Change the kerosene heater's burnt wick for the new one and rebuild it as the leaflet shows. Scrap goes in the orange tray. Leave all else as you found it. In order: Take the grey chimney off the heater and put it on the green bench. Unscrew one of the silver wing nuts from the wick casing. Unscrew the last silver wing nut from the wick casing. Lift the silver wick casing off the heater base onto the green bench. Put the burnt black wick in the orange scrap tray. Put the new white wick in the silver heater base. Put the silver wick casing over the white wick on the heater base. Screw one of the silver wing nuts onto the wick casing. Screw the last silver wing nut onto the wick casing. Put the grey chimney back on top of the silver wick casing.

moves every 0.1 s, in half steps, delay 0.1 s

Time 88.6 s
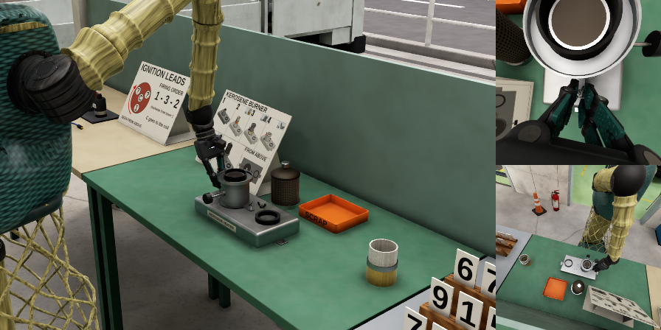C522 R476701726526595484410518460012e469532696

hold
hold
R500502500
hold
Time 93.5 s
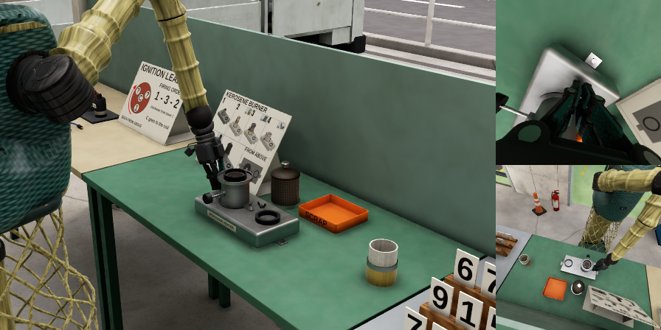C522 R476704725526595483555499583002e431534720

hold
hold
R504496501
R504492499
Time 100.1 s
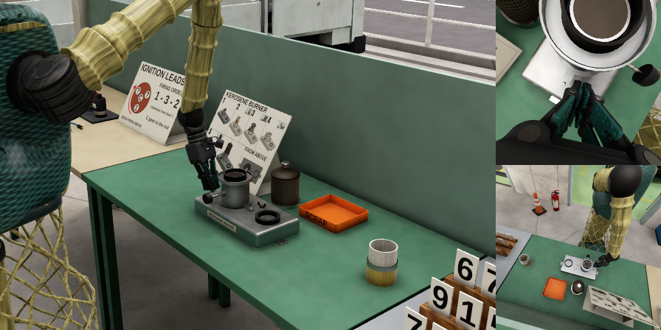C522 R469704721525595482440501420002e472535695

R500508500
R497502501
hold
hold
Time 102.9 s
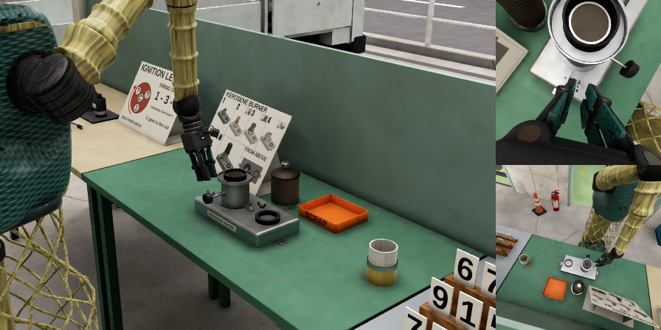C522 R466694722525595482440500420020e448522704

R505452491501450511500
R510444484500436513500
R515442482502428513500
R520448479502424511500
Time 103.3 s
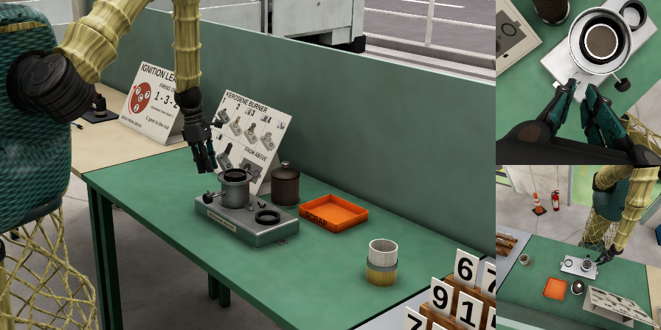C522 R467685721523597490471497405020e455513692

R526456473501424509500e555464403
R529466466502424505500e554474405
R536480457505424504500
R542490451506424502540e541488425
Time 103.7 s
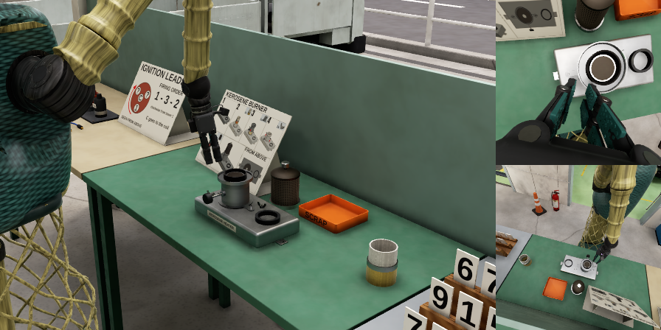C522 R473675715518598503527498404020e466505672

R541504449505424498540e555502422
R540514452506424494540e571520412
R533524459506432494540e580536409
R528528469506440494540e576542416
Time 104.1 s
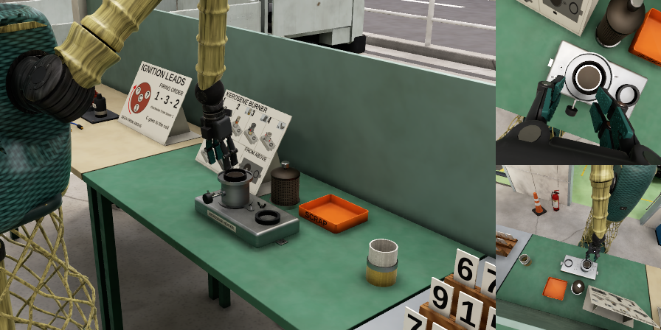C522 R482676703512598519579502439067e482508649

R517526481506456494537e558540437
R508520490504472495500e540530459
R501510496501486496500e522518480
Re509506493
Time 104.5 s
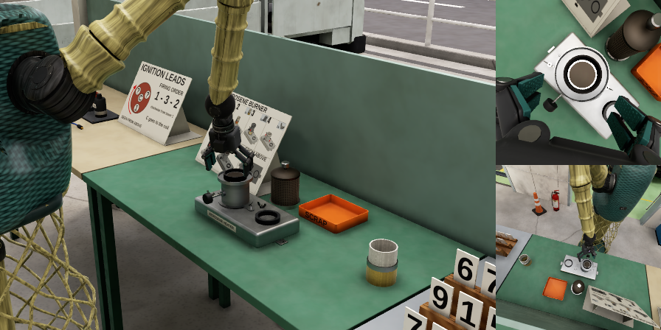C522 R486681699509596525594500465112e491514640

hold
hold
R499516502
R499536502
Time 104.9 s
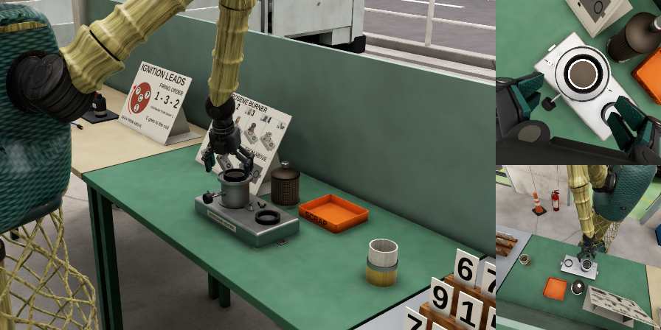C522 R486682699510596526594500465112e492516640

R500558500
R499568502502500501500
R501560509
R505544517
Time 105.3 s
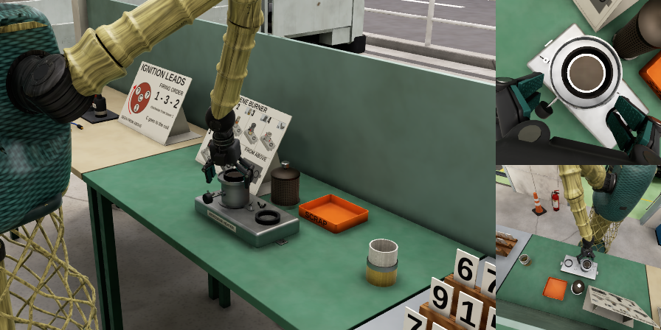C522 R486694700509596526594500465112e502531639

R506526525
R508512532
R512502534
R510500531
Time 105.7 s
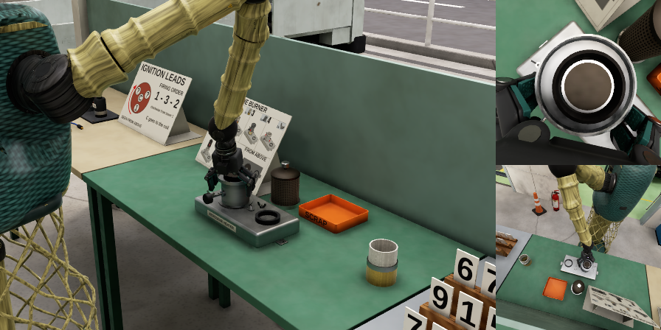C522 R487699704509596526594500465112e503535643

R508498530
R506498525
R505498517
hold
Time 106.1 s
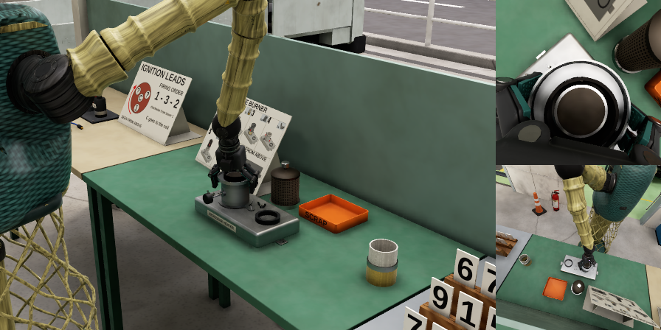C522 R490700711509596526594500465112e500534650

hold
R498500499500500500460
R498500499500500500460
R498498499500500500460
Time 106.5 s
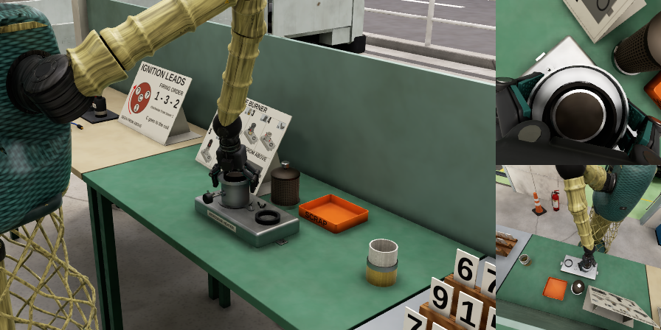C522 R490700711509596526594500465112e500533651

R497500501500500500490
R497500501500500500490
R497500501500500500490
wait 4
R497478501
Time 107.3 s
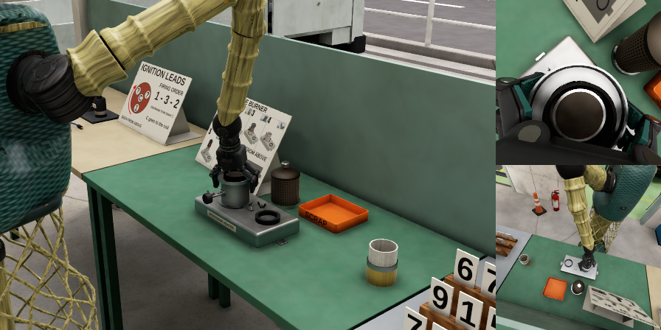C522 R490699711510596526594500465109e500533651

R497452501
R498420499
R498398499500500500500
R498388499
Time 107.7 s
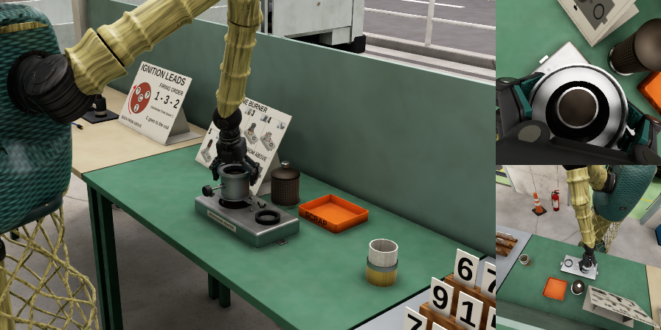C522 R490691711509596526594500465109e494524651

R501394498
R506412489
R514436477
R528464457
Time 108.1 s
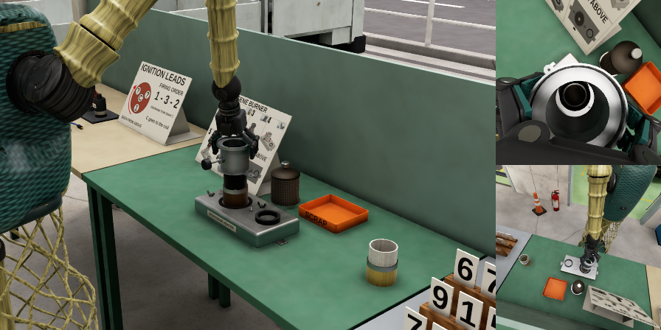C522 R490668709509596526594500465109e468498656

R539486437
R547496419
R553500408
R554498404
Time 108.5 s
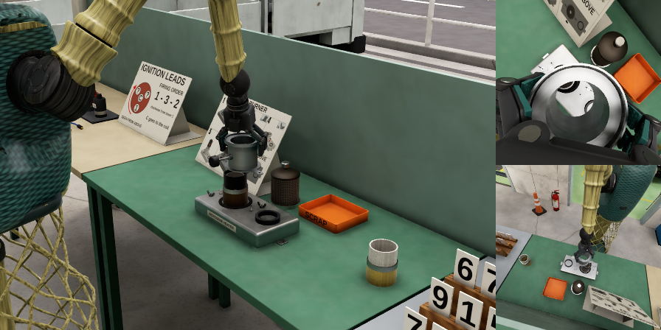C522 R498665698509596526594500465109e470496647

R554498404
R554498406
R556502407
R556512407
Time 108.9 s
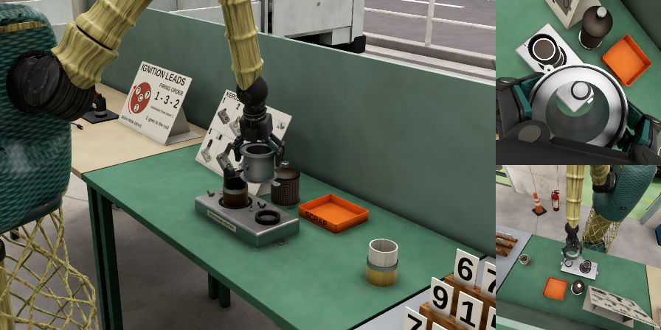C522 R511665675509596527594501465109e477496628

R552526410
R548544415
R546558423
R539572431
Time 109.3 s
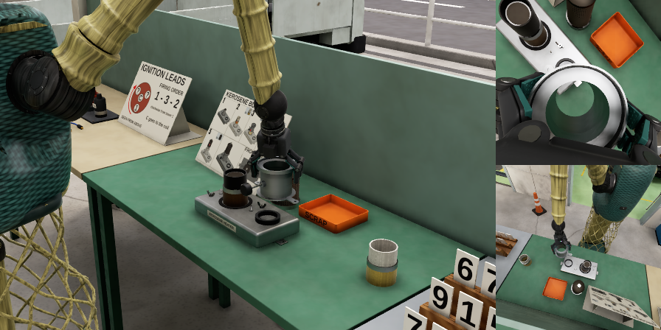C522 R521671658509596527594501465109e484502617

R536580440
R530586445
R525590452
R520590460
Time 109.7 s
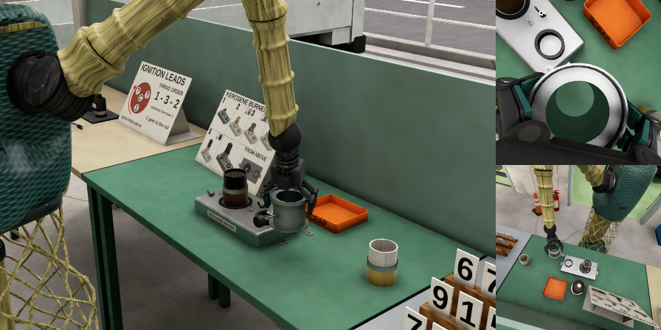C522 R529691643509596526594501465109e500523599

R516584472
R509572486
R501556496
R497536501
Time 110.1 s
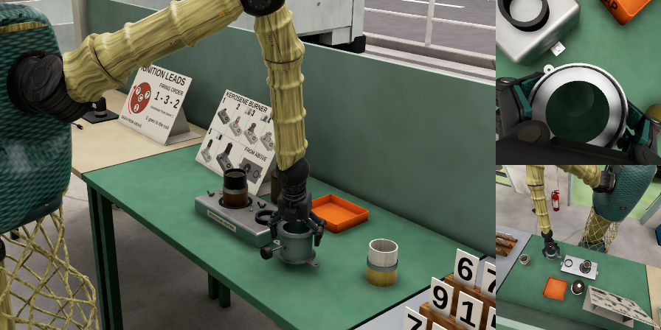C522 R533709637509596526594501465109e508539591

R496520501500500500514
R497506501
hold
hold
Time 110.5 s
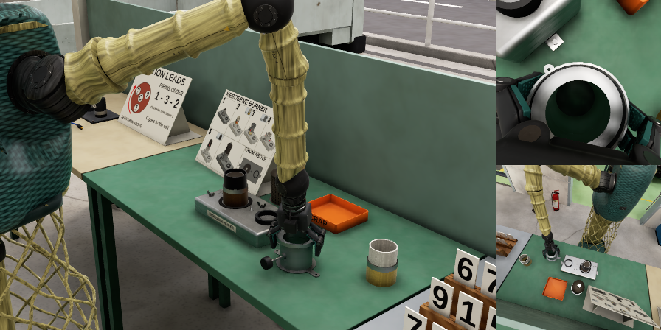C522 R533713637509596526594501465112e509543589

hold
hold
R493500485
R486498468
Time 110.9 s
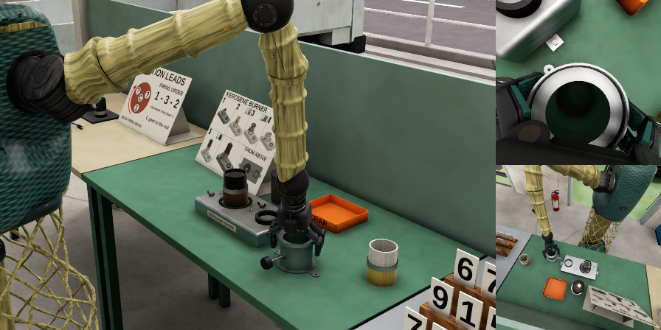C522 R533713637509596526594501465112e509543590

R482494456
R482488456
R485466465
R489444477
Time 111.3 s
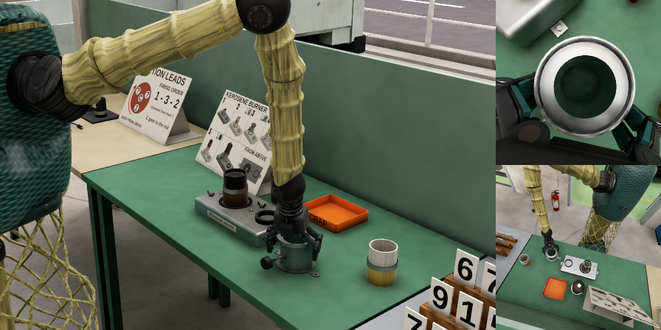C522 R529712629509596526594501465112e507542581

R487426495498502499500
R481420512496504499500
R470430543494508498500
R462446567494510500500
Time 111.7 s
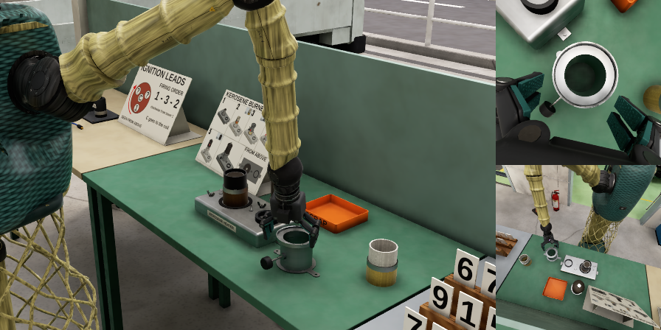C522 R527698627510596526593500464112e500527582

R453456585494512500500
R451462593494514500500
R451466593494514498500
R453470592496514499484
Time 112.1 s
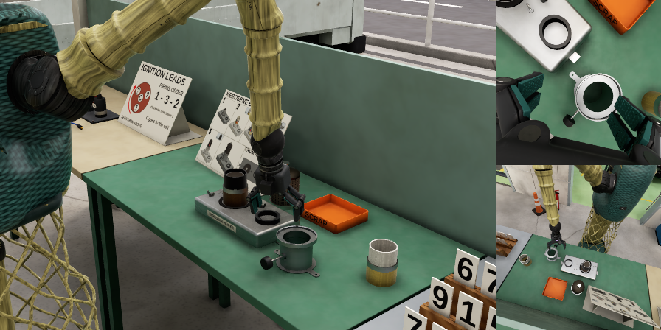C522 R516687646513597519589497454112e495515601

R453474594498516499500
R451476599501514498500
R446480602504514495500
R446484600508514496500
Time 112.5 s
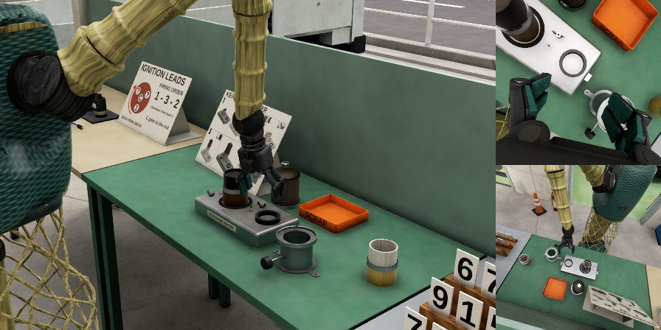C522 R506681667517597516583494445096e495514613

R450490597511514498500
R451496599512514496500
R450500601515514494500e540562512
R451502599517512495500e539564522
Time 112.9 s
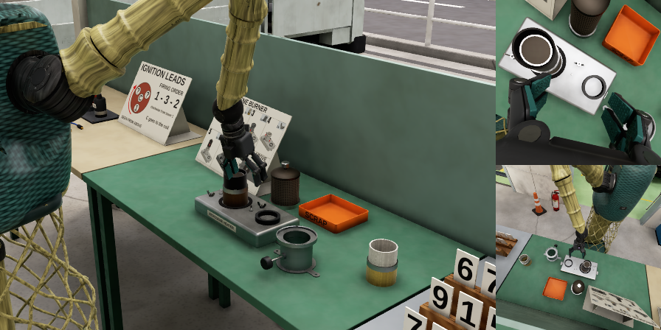C522 R495680688523595520576495435096e501523618

R457508587514510496500e533560533
R471518572511508498500e527556539
R490534554509506499500
R505546535506502500500
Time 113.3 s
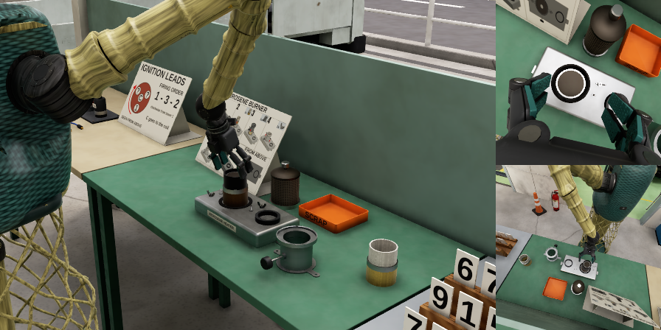C522 R488682704527593525571498430096e505532625

R510546520
R511536512
R506520506
hold
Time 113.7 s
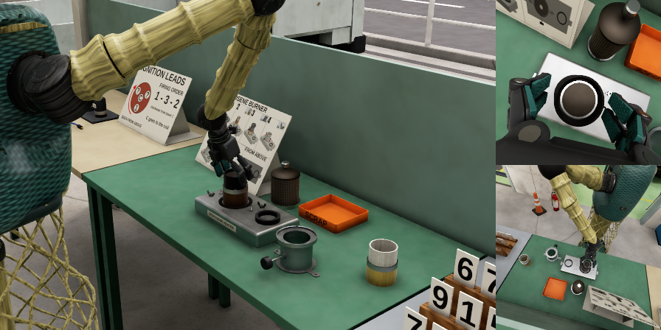C522 R490691710527592527570500429096e509541632

hold
R499500497500500500460
R500500500500500500460
R500500500500500500460
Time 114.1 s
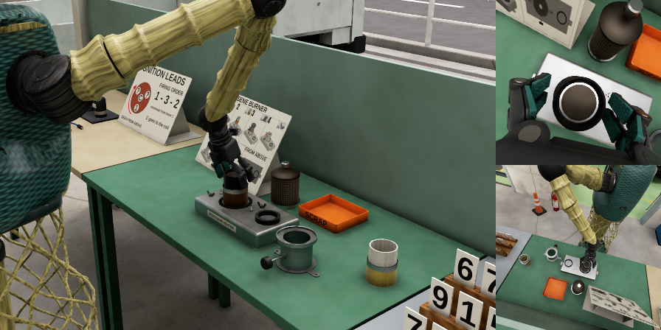C522 R490691710527592527571500429096e509542631

R500500500500500500460
R497502501500500500490
R499500502500500500490
R499500502500500500490
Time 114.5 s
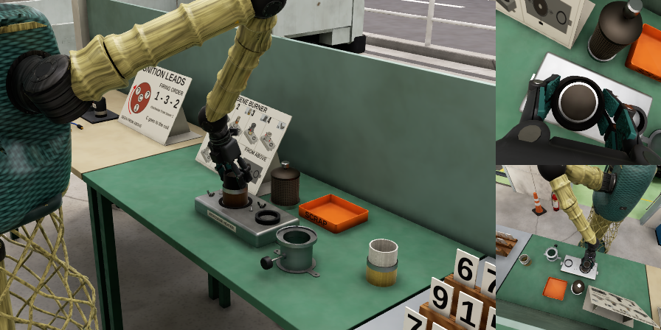C522 R490691710527592527571500429071e509542631

hold
hold
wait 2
R498478499
R498454499
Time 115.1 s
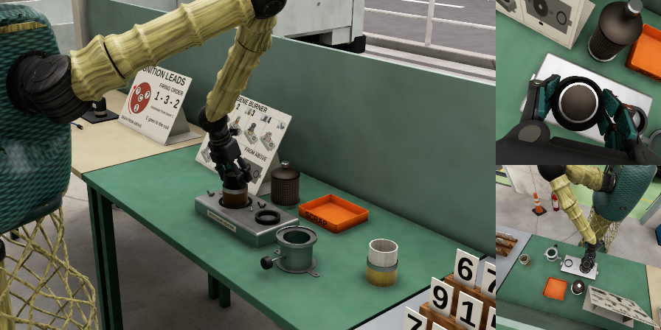C522 R490691710527592528571501429071e509542631

R498424499e471432475
R500404500e459416471
R500398500e448406472
R502404501e445410475
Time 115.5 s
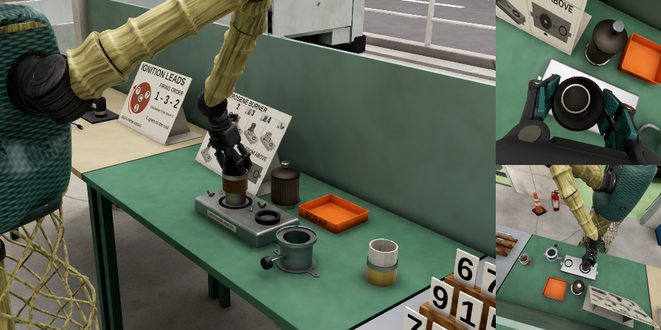C522 R490677710527592528571501429071e503529626

R510424501498502499500e453430477
R523450500e467452484
R545480499500504500500
R566502498500508500500
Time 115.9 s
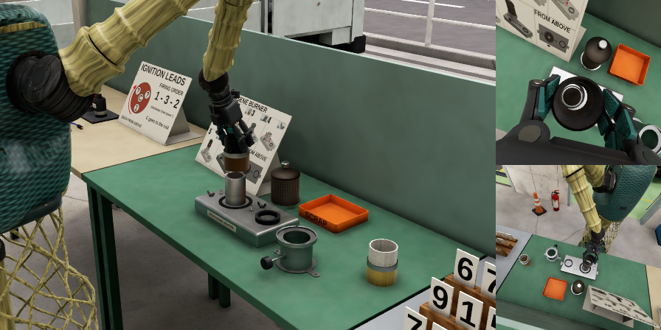C522 R492661709527592527570500429071e494514621

R586514496500510500500
R599514494500510500500e511514493
R606510494501510498500e511514493
R606504492501510498500e509512499
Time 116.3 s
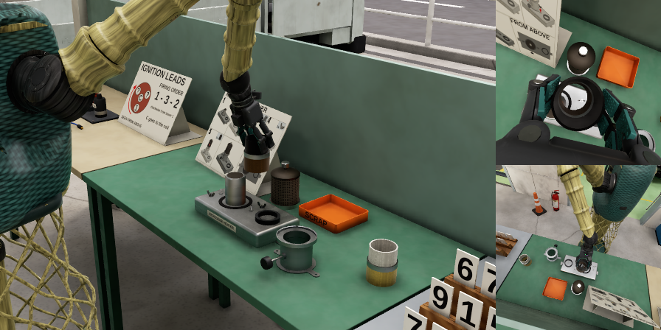C522 R513663708528593525565501424071e495515619

R606504492501512498500e511514499
R606506494500512500500e515522501
R603518496498512499500e521532505
R599530494499510497500e526542509
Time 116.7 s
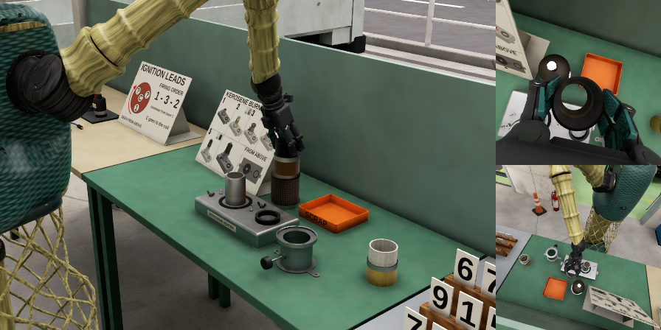C522 R533665707530593523559501419071e497518619

R595546495501510498500e531552515
R589554495501512498500e531556519
R577558497501510498500e530556523
R562554498501508498500e526552524
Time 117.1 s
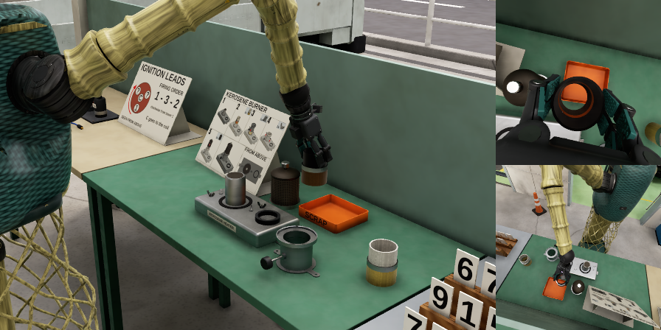C522 R554674705532593520552500415071e504529622

R543544498501506496500e519540519
R526530498501506498500e510526514
R511512499
hold
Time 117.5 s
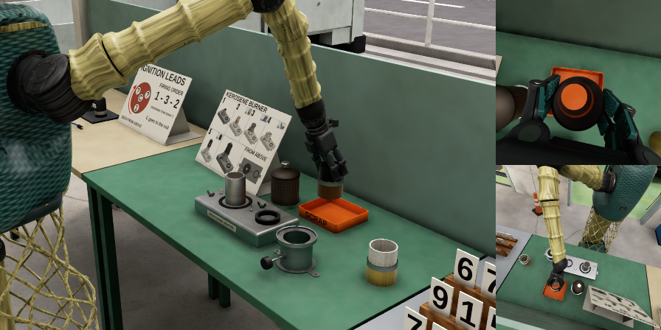C522 R565684705534592518548500412071e508538626

R497496501
hold
R500502500
R504518501
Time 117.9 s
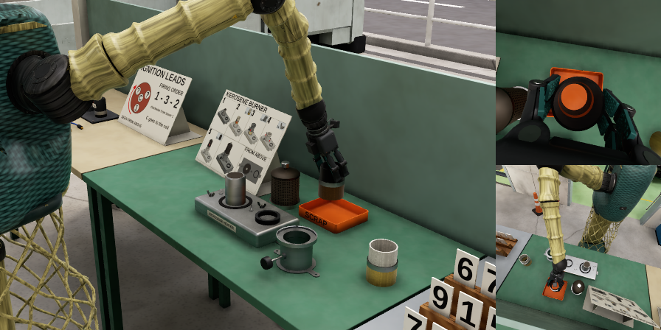C522 R565684705534592518547500412071e508539626

R506536500
R506554500
R507566498e514542528
R503560499e513542524
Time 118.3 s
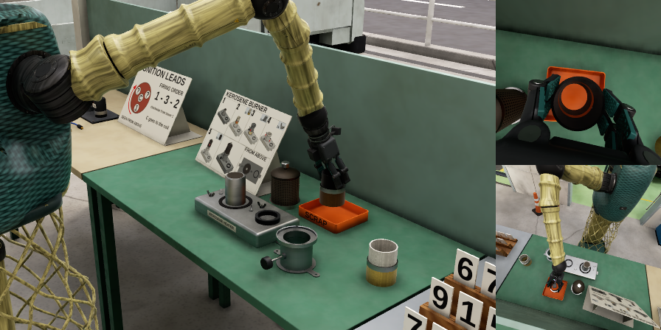C522 R566694705533592518547500412071e511546632

R500546500e508532520
R497528501
R497516501501500498525
R497506501
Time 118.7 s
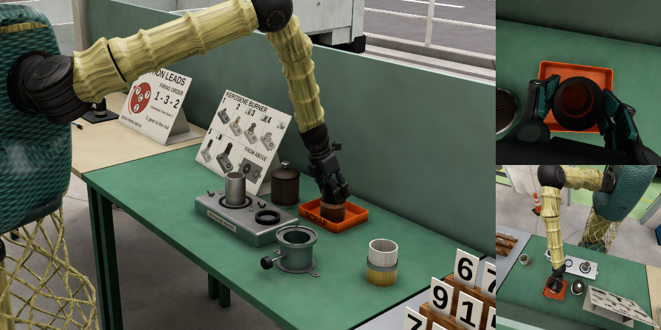C522 R567703705534592518547500412071e512551635

hold
hold
hold
hold
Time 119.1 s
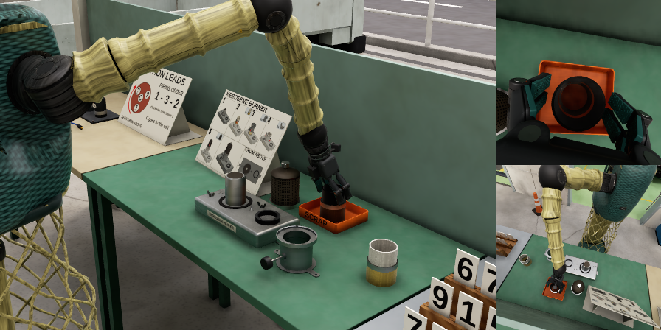C522 R567704705534592518547500412096e512551636

R492480497
R484460490500500500504
R480442478502498501500e492456455
R482438466504496499500e493454436
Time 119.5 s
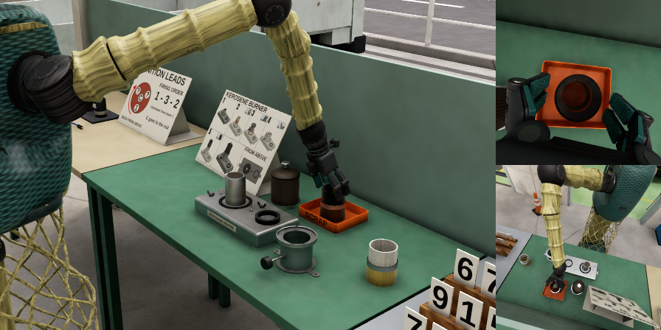C522 R565698703534592519547500412101e511547634

R496450446506492500500e495464418
R508468427509488499500e499480400
R518480411511486498500e501494382
R523482402512486496500e498498379
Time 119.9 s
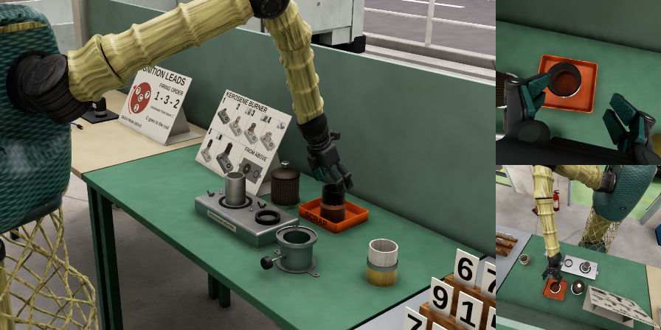C522 R565689691534590526553505416100e510540616

R523484398511488498500e489492390
R523484398511492499500
R522488400506500500500
R522490400502508501500
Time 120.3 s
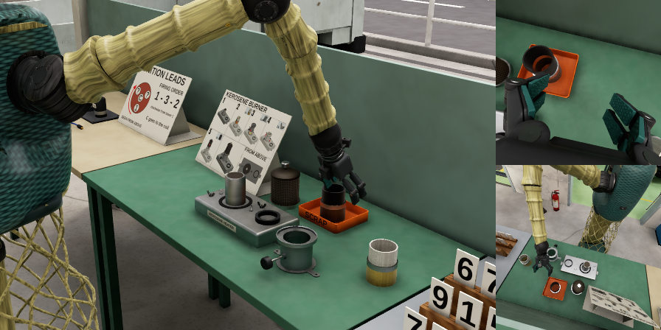C522 R570686668532587537560511421100e508538593

R522492400499516504500
R525494398495524507500
R524496407491530507500
R519498415489534507500
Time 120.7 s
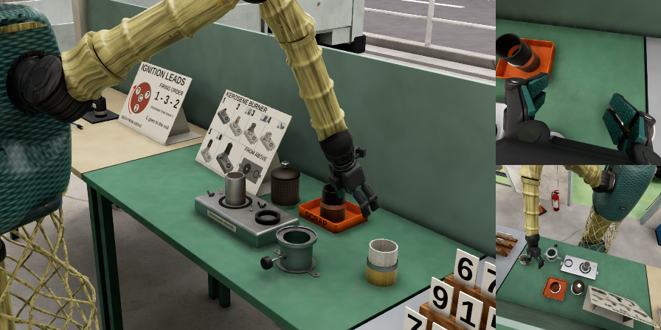C522 R575685646534589532548513413100e504529599

R515500420489536507500
R515502425490536505500
R517506432489536502500
R517508434489536502500
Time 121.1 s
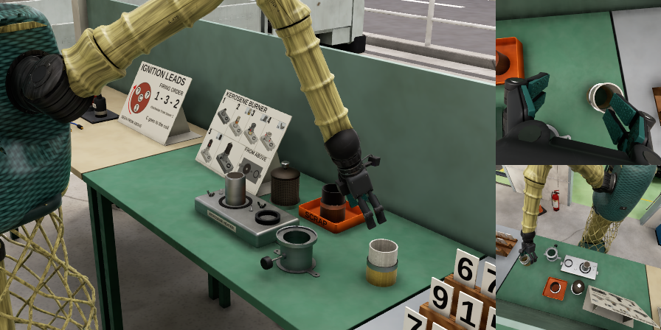C522 R578685629536592517523508403100e502525618

R515504439489532501500
R511500449492528499500
R507500460494522500500
R503500472494514500500
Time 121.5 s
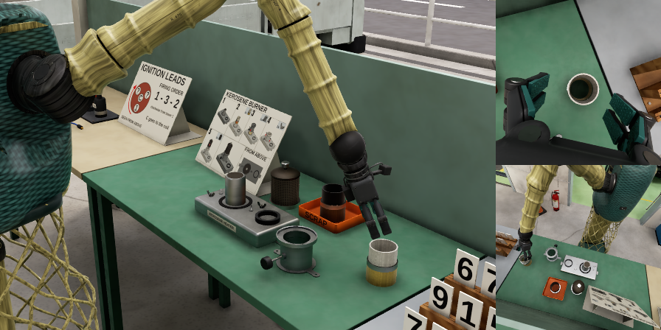C522 R582686616537593503501503400100e502527631

R502500488496508499500
hold
hold
hold
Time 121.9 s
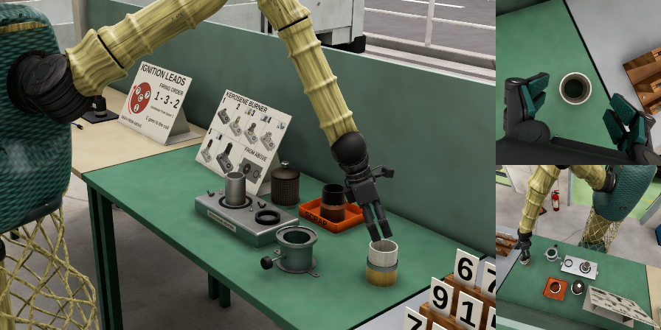C522 R582686614538593499496501400100e502529636

hold
hold
hold
hold
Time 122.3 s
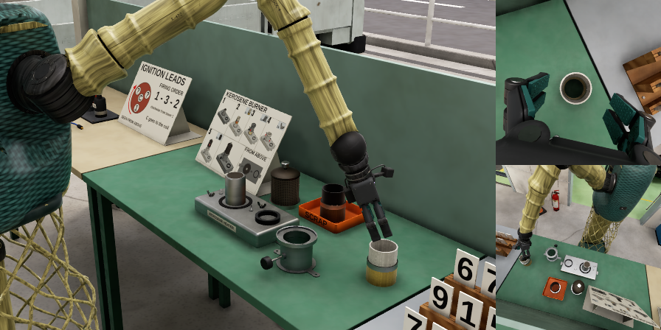C522 R582686614538593499496501400100e502529636

R501514504500500500496
R504532506
R509548503e524534474
R515554505e526542473
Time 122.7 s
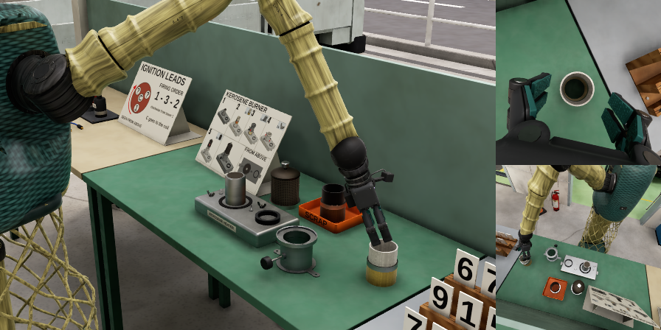C522 R583690615538593499496500400096e503531634

R516552503e525544477
R516542503500498500500e521538482
R513532500e518532485
R511522499e512524489
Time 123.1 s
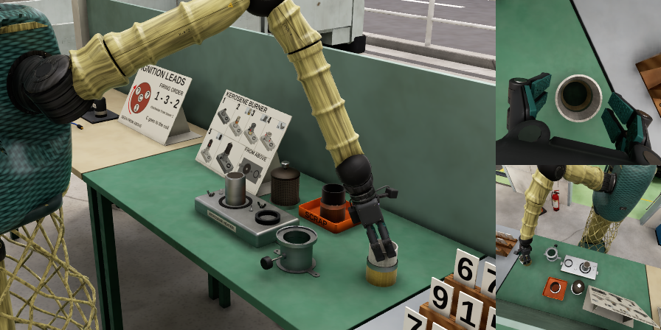C522 R586702615537593499497500400096e509541631

R504512499e507514492
Re503502492
hold
R497496501500500500460
